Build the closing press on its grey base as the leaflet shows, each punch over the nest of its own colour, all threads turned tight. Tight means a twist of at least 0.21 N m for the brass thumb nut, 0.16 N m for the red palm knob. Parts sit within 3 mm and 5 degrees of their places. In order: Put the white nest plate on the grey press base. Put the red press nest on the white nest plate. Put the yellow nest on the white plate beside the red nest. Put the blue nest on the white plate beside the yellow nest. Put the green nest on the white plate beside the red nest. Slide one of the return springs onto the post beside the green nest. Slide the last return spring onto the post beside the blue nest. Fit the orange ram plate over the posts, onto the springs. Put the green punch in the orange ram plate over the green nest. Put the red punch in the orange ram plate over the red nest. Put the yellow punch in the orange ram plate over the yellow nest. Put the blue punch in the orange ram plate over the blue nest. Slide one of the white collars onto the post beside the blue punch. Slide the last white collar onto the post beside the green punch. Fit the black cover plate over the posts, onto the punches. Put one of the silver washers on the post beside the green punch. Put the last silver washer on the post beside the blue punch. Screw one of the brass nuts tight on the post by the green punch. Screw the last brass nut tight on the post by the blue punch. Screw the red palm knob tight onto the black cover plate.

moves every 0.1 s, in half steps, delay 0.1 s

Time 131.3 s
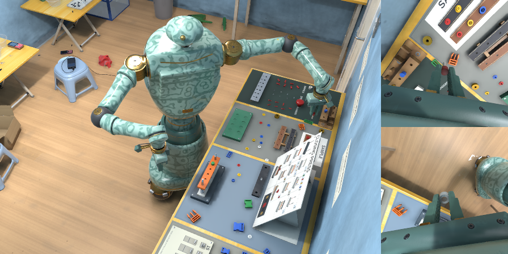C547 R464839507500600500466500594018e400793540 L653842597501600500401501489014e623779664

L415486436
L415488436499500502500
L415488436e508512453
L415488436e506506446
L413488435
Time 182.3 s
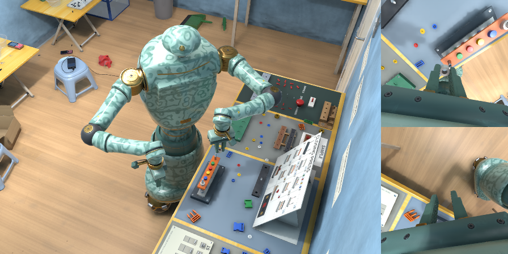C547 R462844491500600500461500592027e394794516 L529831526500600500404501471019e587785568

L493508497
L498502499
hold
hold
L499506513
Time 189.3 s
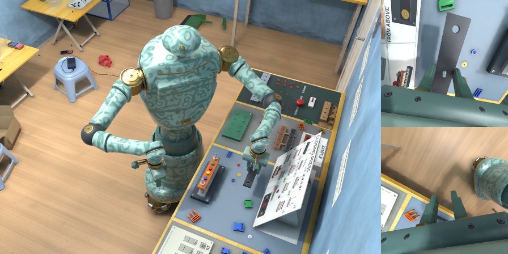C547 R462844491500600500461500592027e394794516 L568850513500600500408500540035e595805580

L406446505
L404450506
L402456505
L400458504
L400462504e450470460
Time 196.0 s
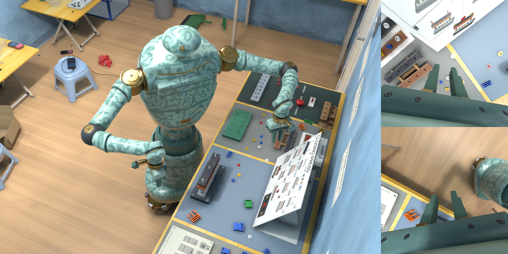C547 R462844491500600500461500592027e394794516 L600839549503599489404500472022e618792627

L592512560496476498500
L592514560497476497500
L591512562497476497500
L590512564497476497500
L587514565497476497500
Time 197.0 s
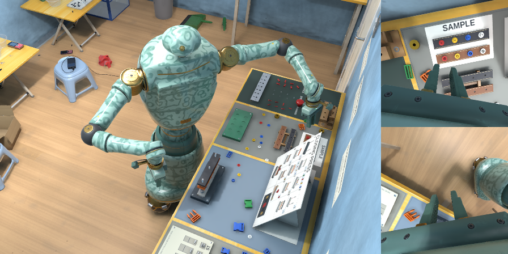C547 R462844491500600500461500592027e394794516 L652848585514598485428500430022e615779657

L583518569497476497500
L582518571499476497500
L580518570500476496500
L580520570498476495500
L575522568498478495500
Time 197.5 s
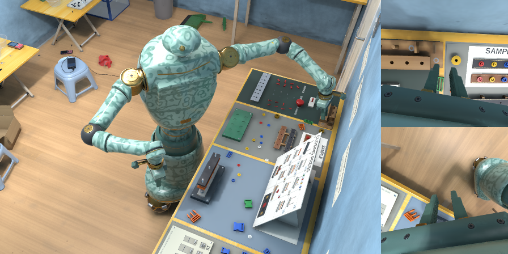C547 R462844491500600500461500592027e394794516 L675853604519597487446500416022e614778659

L567520560497480497500
L549518543499486497500
L530516526501492498500
L513508510501496498500
hold
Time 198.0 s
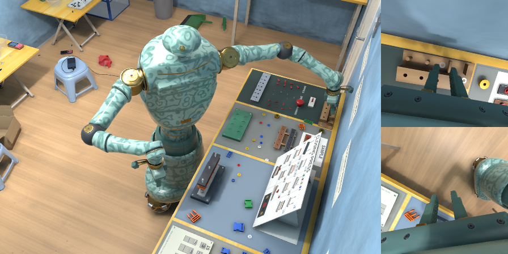C547 R462844491500600500461500592027e394794516 L691858619523597489460500409022e616783654

hold
hold
L498502499502506505478
L500502500506512511500
L503506499508518517500
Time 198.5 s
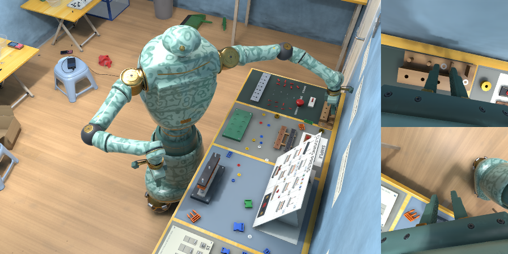C547 R462844491500600500461500592027e394794516 L692859619522597490459500409020e616784653

L504508502511522520500
L500510500512522518500
L494508499510514513500
L494504499
hold
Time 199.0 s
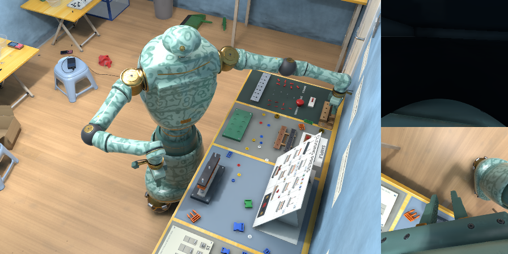C547 R462844491500600500461500592027e394794516 L692861619505600495444499417000e618793631

hold
L502498501500500500500
L500498500
hold
L499500502
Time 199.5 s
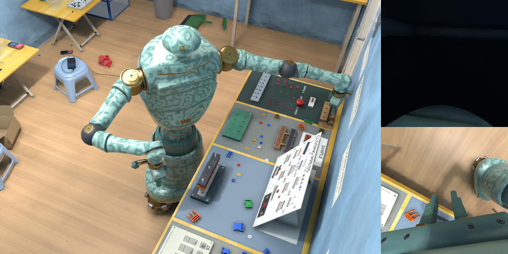C547 R462844491500600500461500592027e394794516 L692861618505600496443500418000e618793629

L503504503497502497500
L502498501493504490522
L500488500489506484500
L498484499487508481500
L497486497488506484500
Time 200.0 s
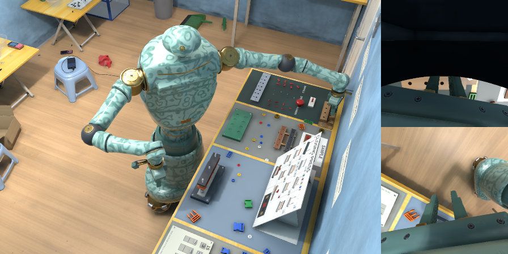C547 R462844491500600500461500592027e394794516 L692860619511599492441500419022e617791643

L497490497490504489500
L498496499494502493500
L500498500497502497500
hold
hold
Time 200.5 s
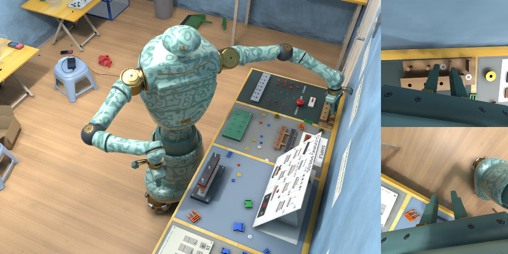C547 R462844491500600500461500592027e394794516 L692859618521597485438501421022e616785653

L499500502504500506478
L499502502508500512500
L501508503512500516500
L502512505517500521500
L498512504514500517500
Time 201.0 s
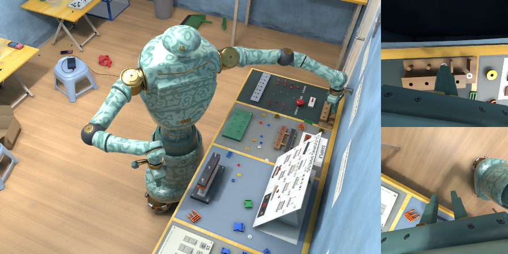C547 R462844491500600500461500592027e394794516 L692859619515598488438500422000e617790646

L492506499509500510500e502506407
L495500502e500498456
hold
hold
hold
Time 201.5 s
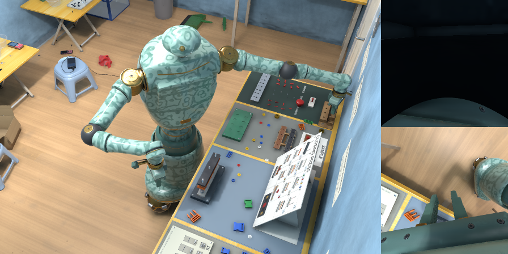C547 R462844491500600500461500592027e394794516 L691861619504600496438500422000e618793627

L506502501496494494500e502506551
L507500499492490488500
L507496499488486484500
L504496495487484481500
L503498493488484484500
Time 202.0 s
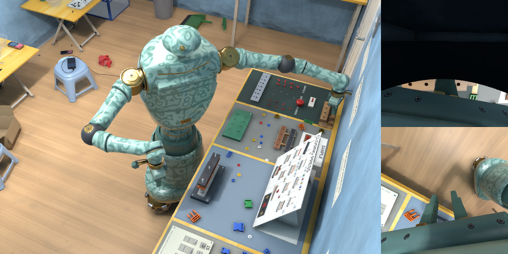C547 R462844491500600500461500592027e394794516 L692861619510599494442501419000e617793642

L502500496490488487500
L502512501
L502524501
L501528498
L500526500
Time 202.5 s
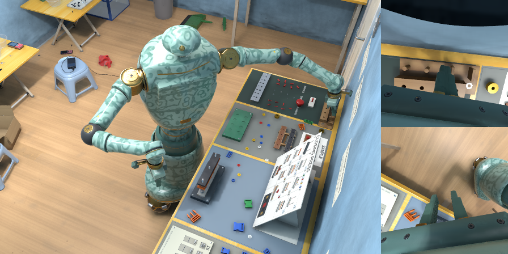C547 R462844491500600500461500592027e394794516 L693863618523597488451500413000e616790650

L497518501
L499510502
L499506502
L500502500
hold
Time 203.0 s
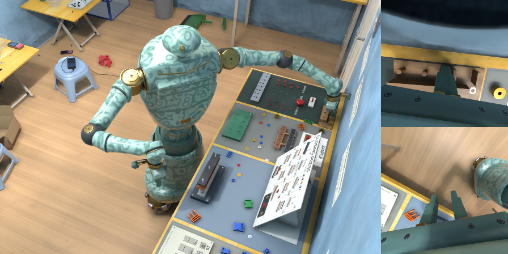C547 R462844491500600500461500592027e394794516 L693869618522597488451500413000e616792648

hold
hold
L501502503500504500500
L503502503498508499500
L504502506500514500500
L506502507500518500500
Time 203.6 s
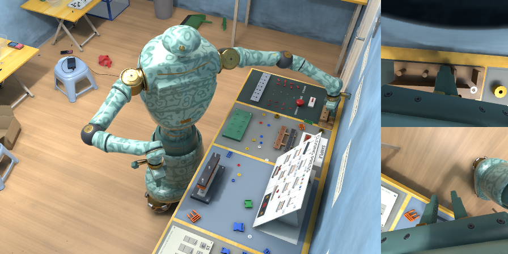C547 R462844491500600500461500592027e394794516 L693869618522597486448500414000e616793648

L506502507500520500500
L507502510500522500500
L507502510500522500500
L508502508500520500500
L504502506503516499500
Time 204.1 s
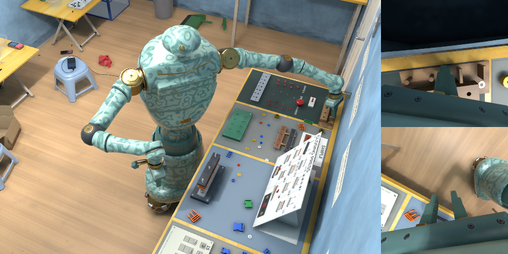C547 R462844491500600500461500592027e394794516 L695869620519597482431499427000e616796644

L503502503501510498500
L503502503500506500500
L502500501
L501486498
L499470502
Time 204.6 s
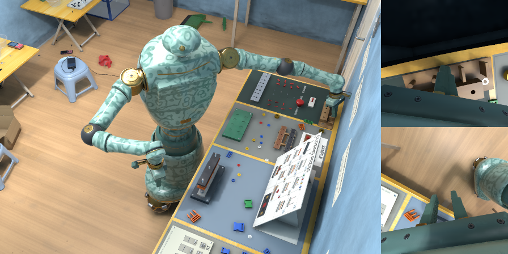C547 R462844491500600500461500592027e394794516 L696868621517597481426500432000e617798639

L497464501500502500500
L496472500500506500500
L497480497500514500500
L495484498500520500500
L495488498498518499500
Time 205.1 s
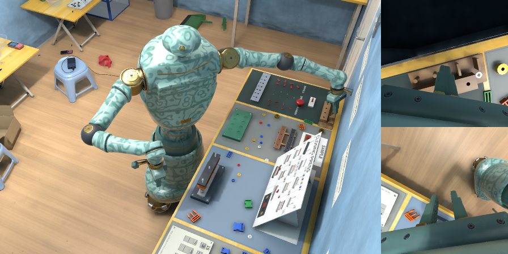C547 R462844491500600500461500592027e394794516 L695861620516597480421500438000e617793645

L496492500500512500521
L497496501500506500500
L498498499
hold
hold
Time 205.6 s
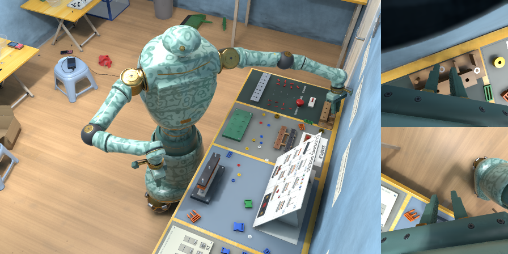C547 R462844491500600500461500592027e394794516 L695860620515597478417500444021e617792646

hold
L499502502500502500500
L500504504500504500500
L500508504500506500500
L499510502
L499510502500502500500
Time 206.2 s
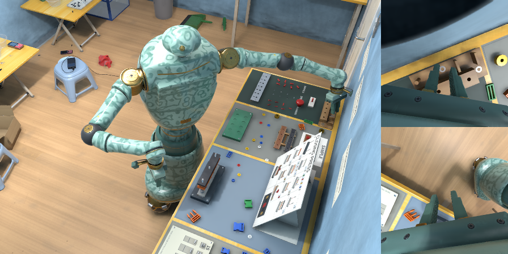C547 R462844491500600500461500592027e394794516 L694861621514597478415500447021e617793644

L499508502
L500510500
L500510500
L499510502
L499510502
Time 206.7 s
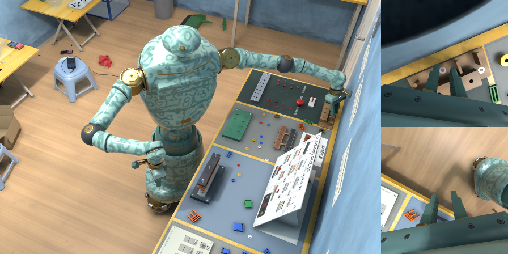C547 R462844491500600500461500592027e394794516 L694864621514597478415500448021e617795642

L500510500
L500510500
L500510500
L500510500
L499510502
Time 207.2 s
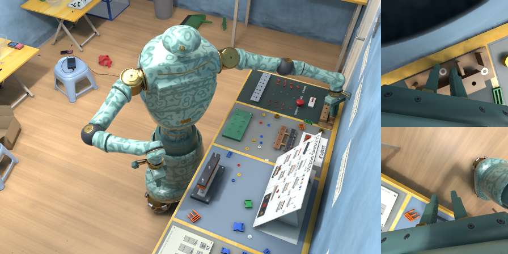C547 R462844491500600500461500592027e394794516 L694867621514597478415500448021e617797639

L499510502e503508469
L500508500e500506465
L498504499
hold
hold
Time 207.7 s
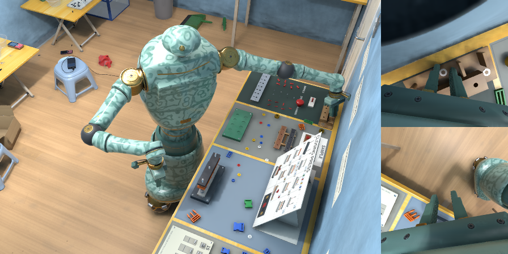C547 R462844491500600500461500592027e394794516 L695869621514597478415500447021e617798634

L500502500500500500479
hold
L500500500
hold
hold
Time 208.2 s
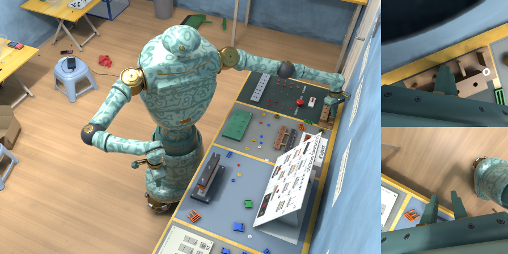C547 R462844491500600500461500592027e394794516 L695869621514597478415500448000e617798634

hold
hold
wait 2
L499502502502496501500e499502522
L496502500504492502500e496502538
L494502499503488503500
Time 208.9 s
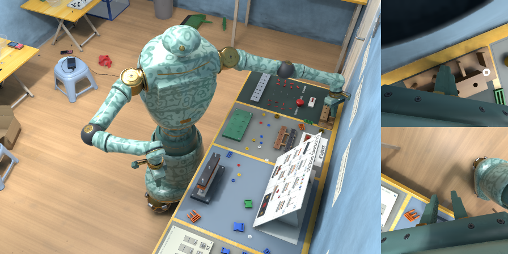C547 R462844491500600500461500592027e394794516 L695869621514597478416500446000e617798635

L494504499503484503500
L493504501505480504500
L491504500505480504500
L491504500505480504500
L491504500505480504500
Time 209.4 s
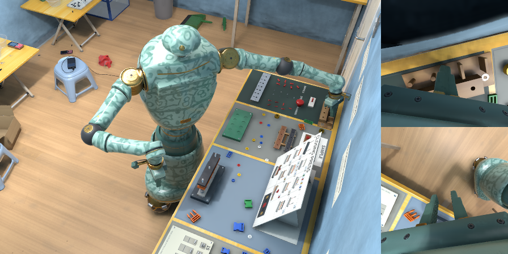C547 R462844491500600500461500592027e394794516 L693869621514598484425500434000e616798641

L492504499505482504500
L492504499503484503500
L494504499502488505500
L495504502500492504500
L496504500501496503500
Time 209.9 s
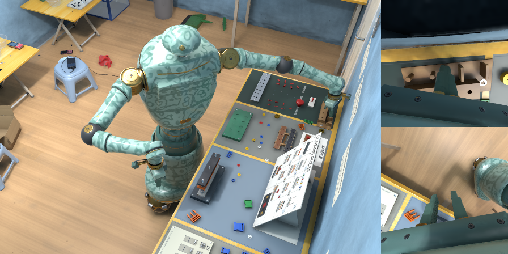C547 R462844491500600500461500592027e394794516 L692869621513599490436500423000e616797642

L496502500502498501500
L498500499500496500500
L498496499499494502500
L500494500501486503500
L502494501502478501500
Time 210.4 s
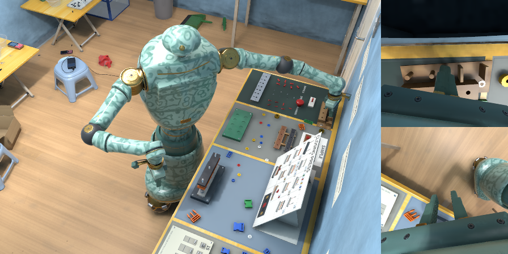C547 R462844491500600500461500592027e394794516 L691869621512599491439500421000e616797642

L502496501502474501500
L504496502501476503500
L502496501499480502500
L500498500500488500521
L499498502500494500500
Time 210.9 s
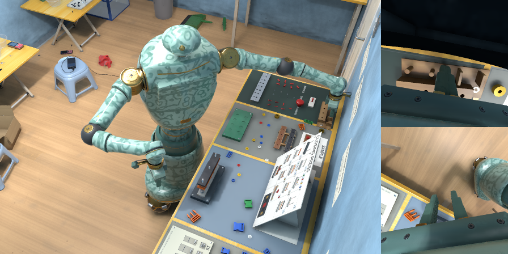C547 R462844491500600500461500592027e394794516 L692868621512599494456500410000e617797640

hold
hold
hold
hold
L502500501500506500500
L503502499501512498500
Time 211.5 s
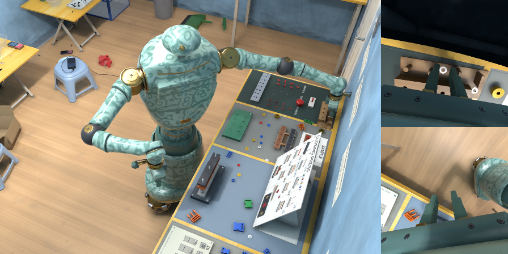C547 R462844491500600500461500592027e394794516 L692868621512599495460500408021e617797640

L503504499499514497500
L502504501499514497500
hold
L500504500500504500500
L500504500
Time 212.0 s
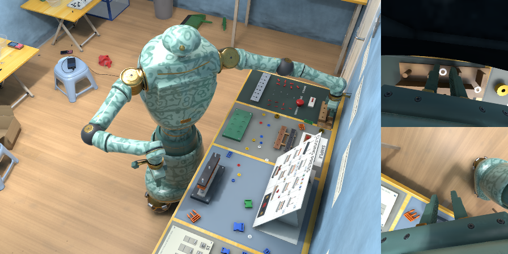C547 R462844491500600500461500592027e394794516 L693869621513599493450500413021e617798639

L500504500
hold
L500502500
hold
L500502500500500500497
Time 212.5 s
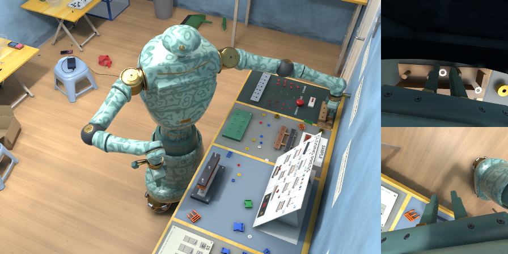C547 R462844491500600500461500592027e394794516 L693869620513599493450500414021e617798637

L500502500500500500496
L499502502500500500497
hold
L501502503500500500497
hold
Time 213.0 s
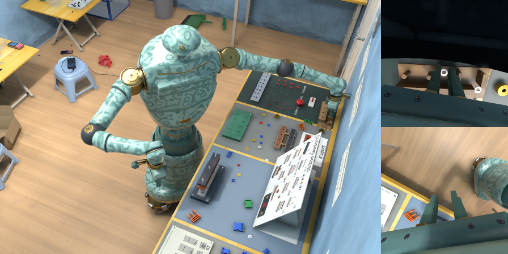C547 R462844491500600500461500592027e394794516 L693869620512599493450500414015e617798637

hold
hold
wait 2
L500484500
L498466499
L493452497
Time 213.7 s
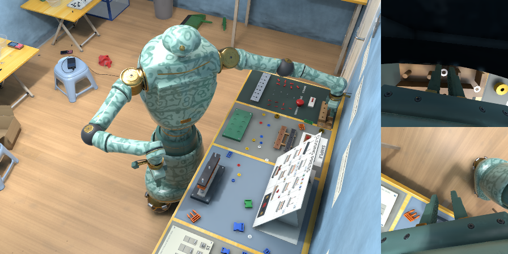C547 R462844491500600500461500592027e394794516 L693867620512599493450500414014e617798638

L483446490500502500500
L458446475500506500500
L433448459498508499500
L414456451499508502500
L408464451499508502500e488432536
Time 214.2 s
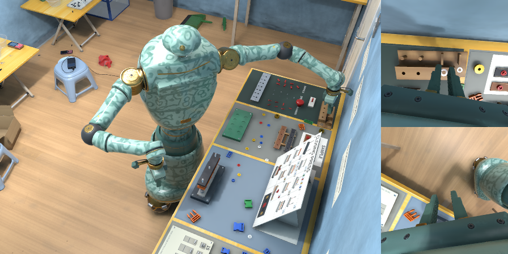C547 R462844491500600500461500592027e394794516 L682853614513599493446501416014e616783654

L407470448499510502500e484448532
L407472448499510502500
L407474448499510502500
L408474446497510501500
L408478446499510502500
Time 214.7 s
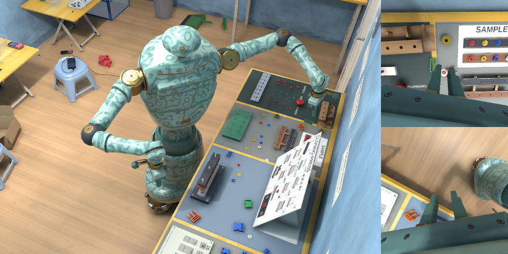C547 R462844491500600500461500592027e394794516 L657846600512599492439501421014e612768661

L408480446499508502500
L408480446499508502500
L406480445499510502500
L408482446499510502500
L406484445499510502500
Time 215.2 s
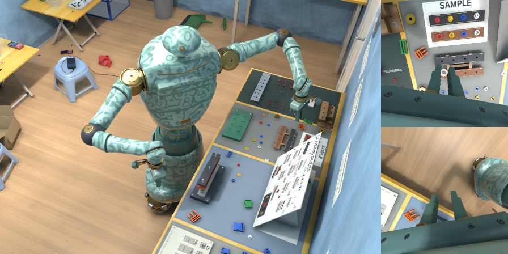C547 R462844491500600500461500592027e394794516 L631840585511599491432501426014e612768660

L406484445499510502500
L406486445499510502500e516598448
L408486446499510502500e512598433
L408486446500510500500
L408488446500510500500
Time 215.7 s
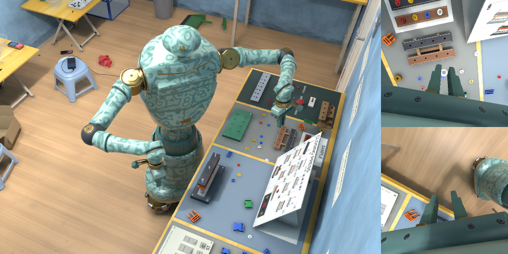C547 R462844491500600500461500592027e394794516 L605836570509599489426500433014e617789648

L406488445500510500500
L407488448500508500500
L407488448500508500500
L407490448499510502500
L405490447499510502500e472506394
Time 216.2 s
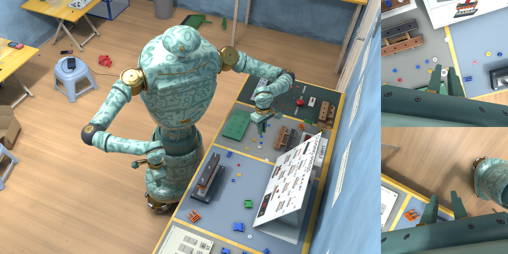C547 R462844491500600500461500592027e394794516 L582833557509599489421501439014e616800621

L405492447499508502500
L405492447499508502500
L405492447499510502500
L405494447499510502500
L405498447499510502500e443482416
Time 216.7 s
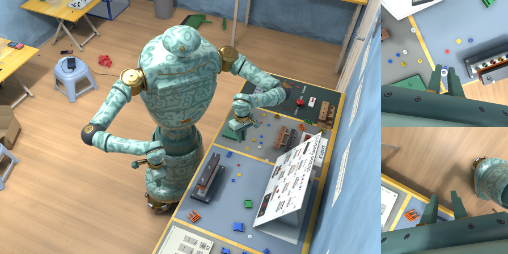C547 R462844491500600500461500592027e394794516 L556831542508599488415500447014e606799592

L407500448499510502500e438480422
L413504451497510501500e434494432
L422508455497508501500e435508445
L442512468499504502500e450516465
L464516482499504502500
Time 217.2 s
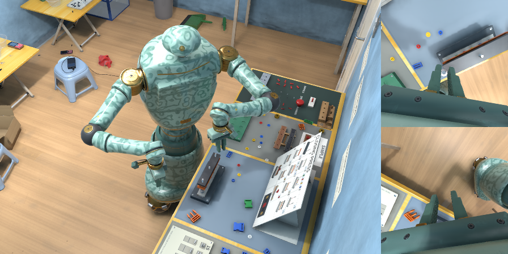C547 R462844491500600500461500592027e394794516 L532831528508599487411501454014e588795571

L486512492
hold
hold
hold
L499500502
L498504504
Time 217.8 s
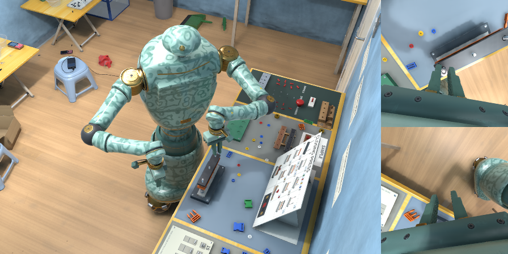C547 R462844491500600500461500592027e394794516 L528834525507599487410500456014e584798569

L498508504
L499510502
L499510502
L499510502
L499510502
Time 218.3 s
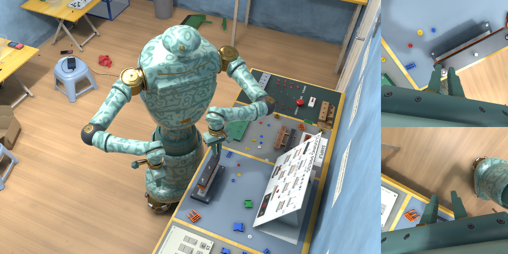C547 R462844491500600500461500592027e394794516 L527836526507599487410500456014e584800569

L500508500
L500508500
L499510502
L499510502
L502510501
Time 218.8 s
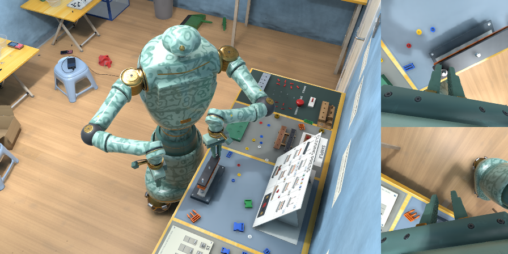C547 R462844491500600500461500592027e394794516 L527839526507599487410500456015e584802570

L502508501
L499508502
L499508502
hold
L500500500
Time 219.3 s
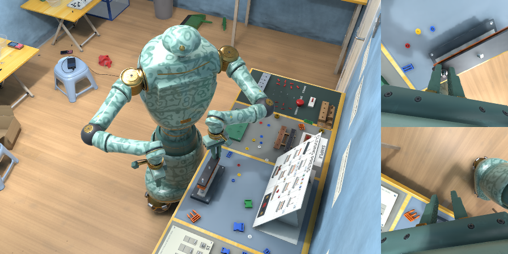C547 R462844491500600500461500592027e394794516 L527841526507599487410500456015e584804570

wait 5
L499500502500500500509
hold
hold
hold
L502492501
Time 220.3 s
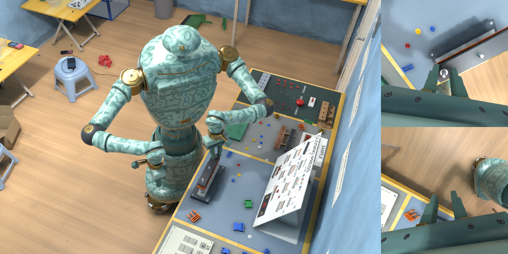C547 R462844491500600500461500592027e394794516 L527841526507599487410500456023e584804570

L503472499
L514454498500504500500
L541446501502512501500
L567450508504518502500e548478530
L585466520504522502500e559496550
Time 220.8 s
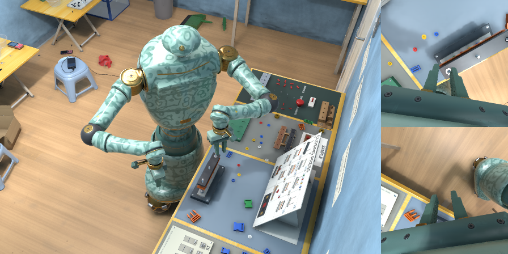C547 R462844491500600500461500592027e394794516 L533831526505599487408500461024e587797571

L596484531502522501500e563508565
L598496541502522501500e563514576
L595504546504522500500e557518580
L595508548504522500500e551518584
L594510550503522499500e544518585
